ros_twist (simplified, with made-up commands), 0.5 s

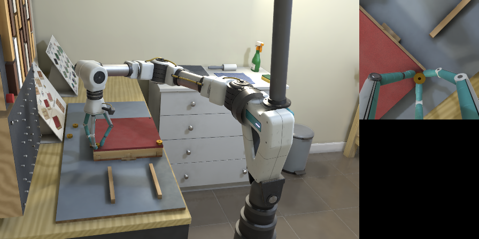R 607 -291 81, 0 0 -100, 97 25 0, 19, tips 0 -16 199, 14 8 199, -14 8 199. Base. Camera 625 943 784, -25 -87 -43, -97 24 7

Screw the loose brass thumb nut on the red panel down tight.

twist: {linear: {x: 0.001, y: -0.001, z: -0.001}, angular: {x: 0.00, y: 0.00, z: -2.00}}
gripper: {position: 0.004}
thumb: {thumb_x: 0.000, thumb_y: -0.009, thumb_z: 0.003}
index: {index_x: 0.012, index_y: 0.008, index_z: 0.005}
middle: {middle_x: -0.011, middle_y: 0.006, middle_z: 0.004}
cmd_vel: {linear: {x: 0.000, y: 0.000}, angular: {z: 0.000}}
